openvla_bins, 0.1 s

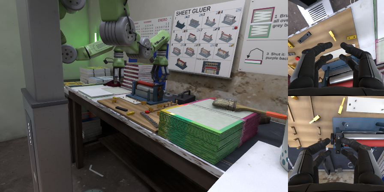R 97 -103 1111, -5 96 26, -68 -23 70, 28, tips 19 -22 147, 18 22 147, -18 22 147, -18 -22 146. L -163 -89 1097, -6 97 25, -28 -26 92, 19, tips 18 18 145, 18 -17 145, -18 -16 144, -18 17 145. Base. Camera 1185, 5 -97 -25

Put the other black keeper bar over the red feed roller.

127 132 110 127 138 130 56 128 128 128 128 128 128 128 128 128 128 128 128 132 142 114 126 154 135 27 128 128 128 128 128 128 128 127 128 128 128 128 128 128 128
